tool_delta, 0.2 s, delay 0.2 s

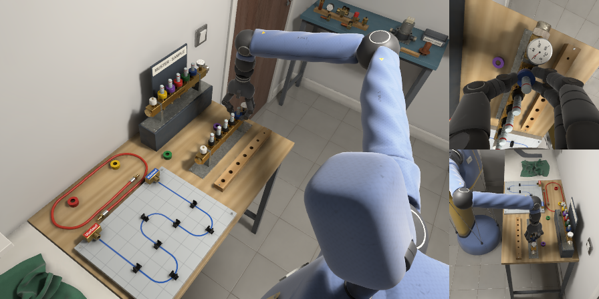R 148 989 1092, 1 100 1, 96 -1 -29, 23, tips 0 -22 175, 15 23 177, -15 24 177. Camera 1118, 7 75 66, 100 -9 0

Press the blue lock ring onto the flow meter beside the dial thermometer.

R500500510500500500486t500536481i500468487m500470488
